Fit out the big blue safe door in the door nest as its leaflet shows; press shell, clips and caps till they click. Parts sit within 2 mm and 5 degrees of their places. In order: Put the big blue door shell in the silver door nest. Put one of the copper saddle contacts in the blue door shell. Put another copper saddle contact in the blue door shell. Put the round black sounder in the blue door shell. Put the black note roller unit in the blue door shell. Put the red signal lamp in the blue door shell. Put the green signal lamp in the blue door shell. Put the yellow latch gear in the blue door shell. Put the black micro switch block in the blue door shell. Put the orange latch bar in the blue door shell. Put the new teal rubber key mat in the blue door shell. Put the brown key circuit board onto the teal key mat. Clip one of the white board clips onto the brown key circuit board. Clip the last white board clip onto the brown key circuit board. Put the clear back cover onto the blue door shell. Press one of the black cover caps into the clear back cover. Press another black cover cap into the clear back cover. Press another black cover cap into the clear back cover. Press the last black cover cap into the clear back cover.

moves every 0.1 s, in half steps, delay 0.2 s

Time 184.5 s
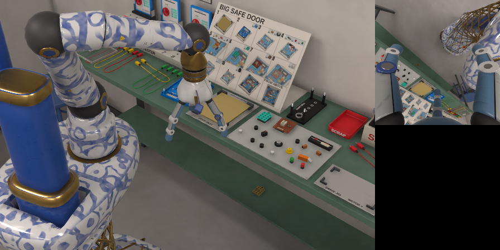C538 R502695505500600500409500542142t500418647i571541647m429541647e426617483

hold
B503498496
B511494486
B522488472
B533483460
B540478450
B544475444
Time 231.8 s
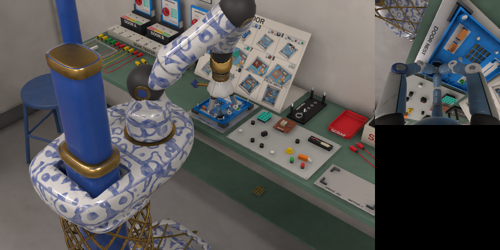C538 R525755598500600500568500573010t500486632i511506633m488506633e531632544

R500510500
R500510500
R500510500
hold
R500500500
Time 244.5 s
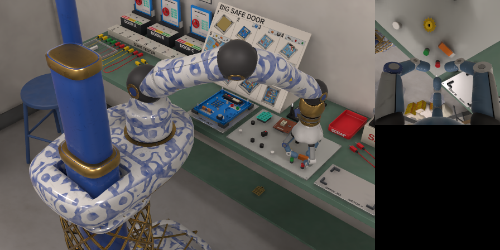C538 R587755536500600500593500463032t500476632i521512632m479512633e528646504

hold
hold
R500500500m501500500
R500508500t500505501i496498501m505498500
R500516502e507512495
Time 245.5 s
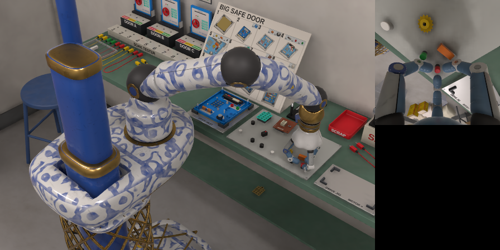C538 R587760536500600500592500461020t500482633i516509633m484509633e530650502

R500500500t500504500i495497500m505497500
Rt500505500
Rt500501499i498499499m501499499
Rt500502497i496498496m504498496
Rt500502497i495497496m505497496
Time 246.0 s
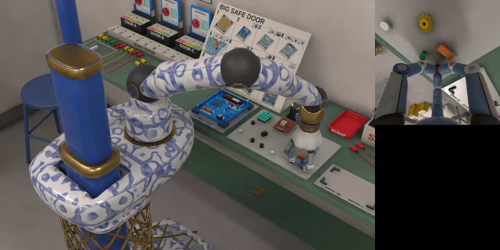C538 R587760536500600500592500461008t500488633i510506634m490506633e530651502

R500492500t500503498i495497497m505497497
R500482502e493498491
R498462502500506500500t500504498i494497496m506497496e487486492
R495446509500514500500m507496496e482470502
R476448537500522500500t500505497i493496495m508496495
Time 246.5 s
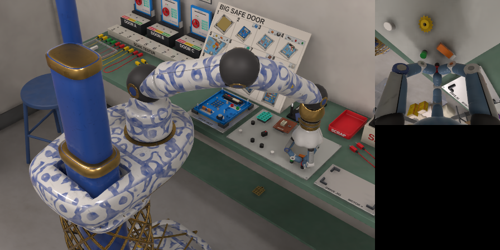C538 R587757536500600500592500460006t500488632i509505633m490505632e529650502

R455462573500528500500i492496494m508495494
R443480594500530500500
R438492602500530500500t500507496i491495493m509495493
R436498601502528500500i490495492m510494492
R436500603502530502500
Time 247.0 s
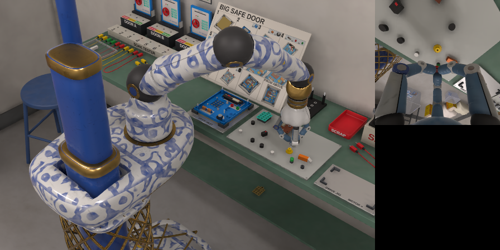C538 R576747554501600500579499439006t500488632i509505633m490505633e526638511

R433500605502530502500
R435500605502530500500
R436498603502530500500
R436498601502530500500
R436500603502528502500
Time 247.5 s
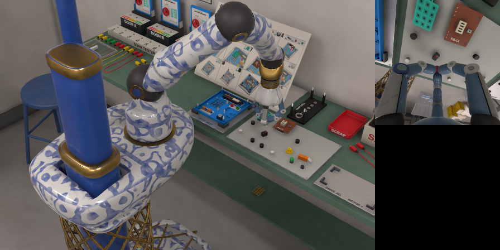C538 R561748578501600500562499422006t500488632i509505633m490505633e527632526

R436500603500528502500
R436500603500530500500
R438504600502530500500t500508495i489494492m511493491
R448514583502524500500
R461524560502518500500
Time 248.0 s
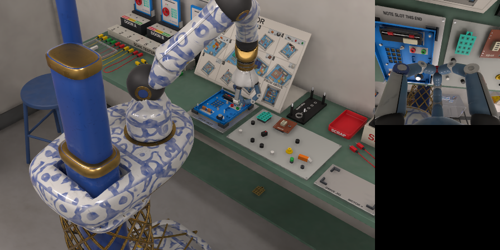C538 R544748605500600499540499408006t500488632i509505633m490505633e528629547

R478528534
R492526513
R500516502
hold
R500498498500500500500
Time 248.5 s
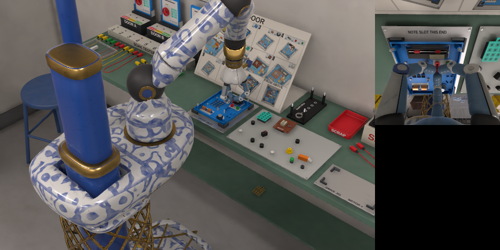C538 R537754616500600500529500404006t500488633i509505633m490505633e529632561

hold
R500500500
R500504500
R500506498
R502508498
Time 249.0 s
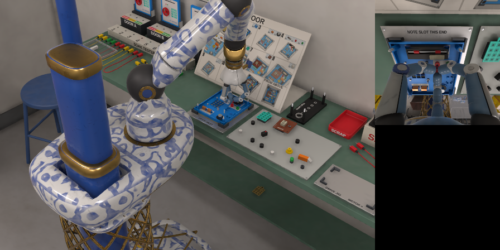C538 R537754616500600500529500404006t500488633i509505633m490505633e530632561

R500510500
R500510500
R500510500
R500506500
hold
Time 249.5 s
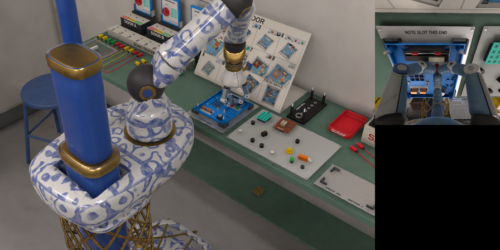C538 R537756616500600500530500404006t500488633i509505633m490505633e530634562

hold
Rt500504498i494497496m506496496
Rt500500501i499500500m501500500
R500500500t500499500i501500500m499500500
Rt500498500i502501500m498501500
R500496500t500497500i503501500m497501500
R500488496t500496500i504502500m496502500
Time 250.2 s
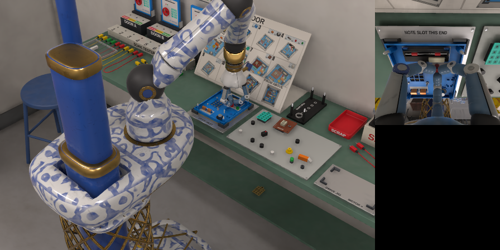C538 R537757616500600500529500404007t500488633i509505633m490506633e531634562

R508474485t500493500i508505500m493504500
R518466468
R535472442
R548486417
R558494402
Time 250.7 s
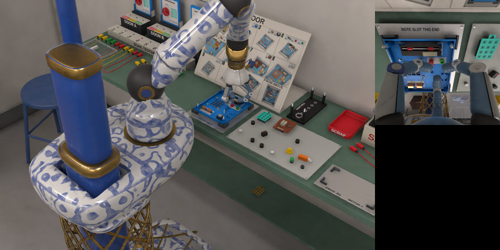C538 R540751611500600500530500404023t500480633i517509633m483509633e529631557

R560498398
R560500396
R560500396
R558500396e497514421
R558500396e497520419
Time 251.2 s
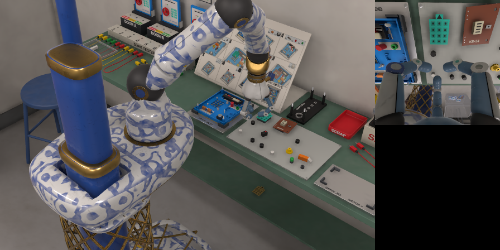C538 R555750586500600501530501404025t500479633i518510633m482510633e528629538

R560500396
R560502400
R560502398
R556504402
R546514417e501532456
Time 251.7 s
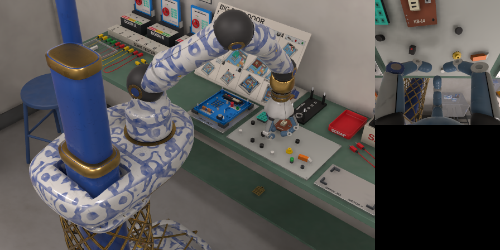C538 R570750559500600501530501404025t500479633i518510633m482510633e526634518

R535524438e507542457
R520528464e511536471
R508524487e511522489
R500516500e508510501
R500506502498500500500e504504502
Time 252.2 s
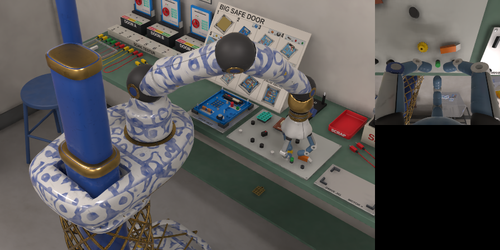C538 R579755543500600501529501404025t500479633i518510633m482510633e527642506

R500500500
hold
R500502500t500504500i497498500m503499500
R500508500t500506500i495497500m505498500
R500516500
R500516500t500504500i495497500m505497500
